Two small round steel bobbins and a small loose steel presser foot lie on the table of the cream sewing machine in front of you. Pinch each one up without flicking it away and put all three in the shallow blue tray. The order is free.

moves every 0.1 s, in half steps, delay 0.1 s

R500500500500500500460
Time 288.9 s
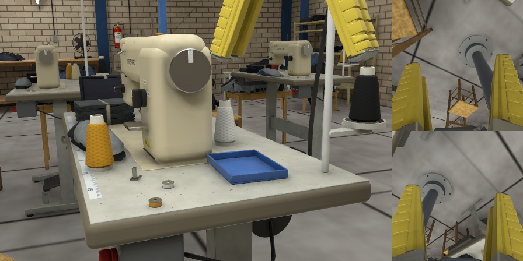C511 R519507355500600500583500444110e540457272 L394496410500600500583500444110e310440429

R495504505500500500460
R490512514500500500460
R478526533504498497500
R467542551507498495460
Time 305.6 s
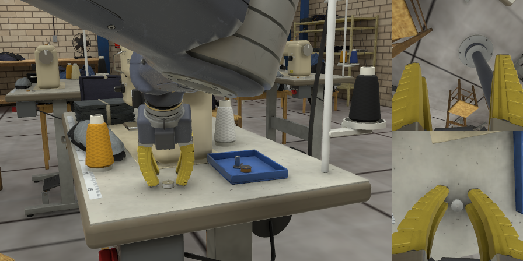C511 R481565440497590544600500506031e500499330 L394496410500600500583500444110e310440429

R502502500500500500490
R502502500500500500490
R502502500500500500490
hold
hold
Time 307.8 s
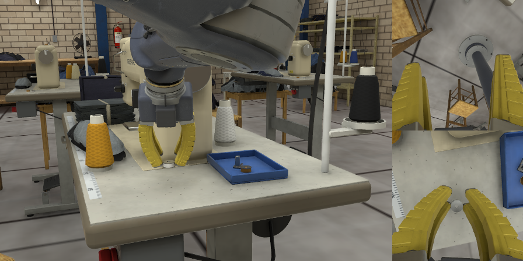C511 R483555440498590544600500505022e503493330 L394496410500600500583500444110e310440429

R584494523504502497500
R601492528506504497500
R608494531507504495500
R612498532507504495500
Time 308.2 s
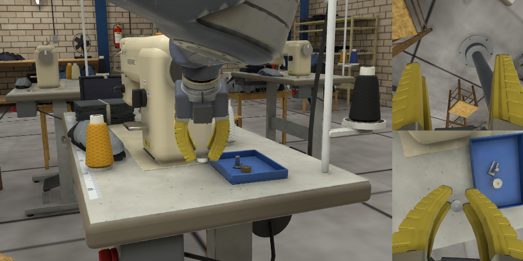C511 R503554446501588547600498503022e501492332 L394496410500600500583500444110e310440429

R608504531507504495500
R582524523
R552544517
R524548510
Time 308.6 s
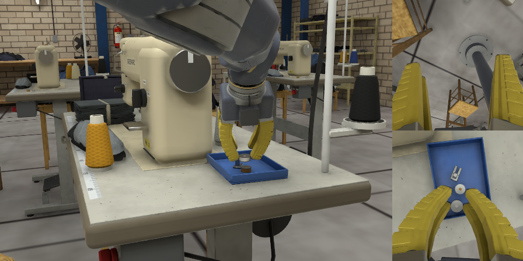C511 R520558451502587549600496502022e491490341 L394496410500600500583500444110e310440429

R509536504502502498504
R504520501
R502510500
hold
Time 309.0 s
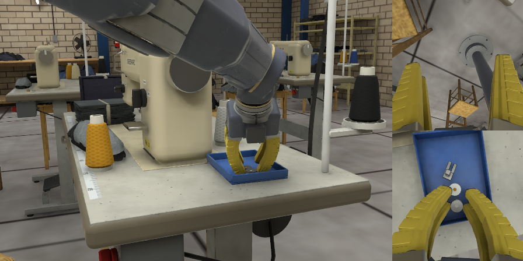C511 R522563451503586550600495501022e484490346 L394496410500600500583500444110e310440429

R498500500500500498500
hold
R500500500
hold
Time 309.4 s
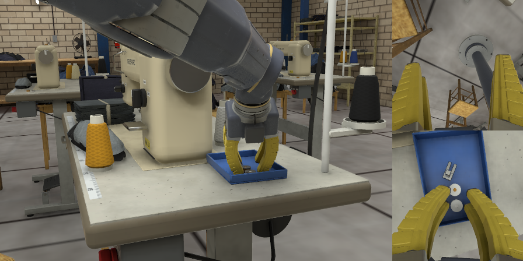C511 R521563451504587550600495501027e485491345 L394496410500600500583500444110e310440429

hold
R502486500
R500470500
R499450494
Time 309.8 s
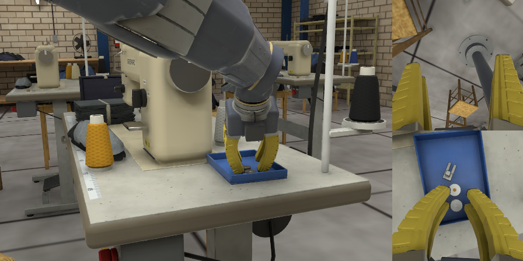C511 R522560451504587550600494501027e489491343 L394496410500600500583500444110e310440429

R491436485e576484449
R489428472500500500513
R479432455
R476442450
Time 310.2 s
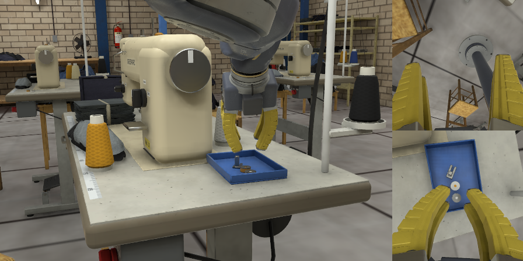C511 R519547446505586550600494500027e505487331 L394496410500600500583500444110e310440429

R482460459
R487478476
hold
R498498498
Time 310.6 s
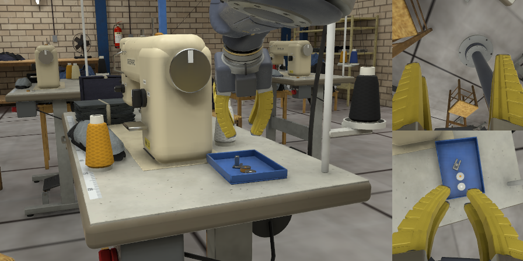C511 R516541440505586550600494501027e512486324 L394496410500600500583500444110e310440429

hold
hold
hold
hold
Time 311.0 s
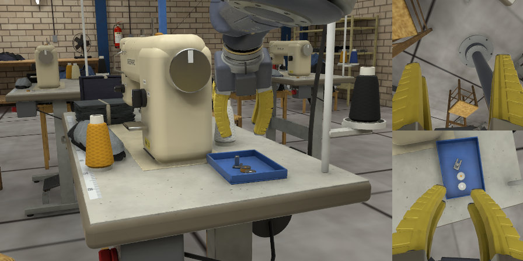C511 R516541440504587550600494501041e512486324 L394496410500600500583500444110e310440429

hold
hold
hold
hold
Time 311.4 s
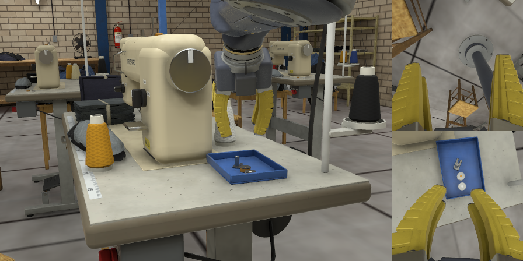C511 R516541440504587550600494501041e512486324 L394496410500600500583500444110e310440429

hold
hold
hold
hold
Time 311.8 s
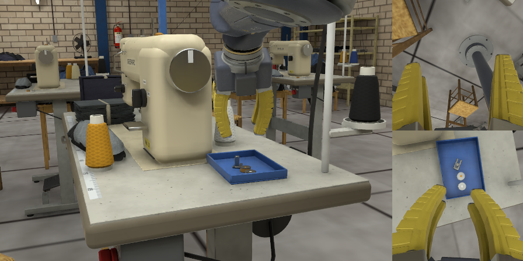C511 R516541440504587550600494501041e512486324 L394496410500600500583500444110e310440429

done
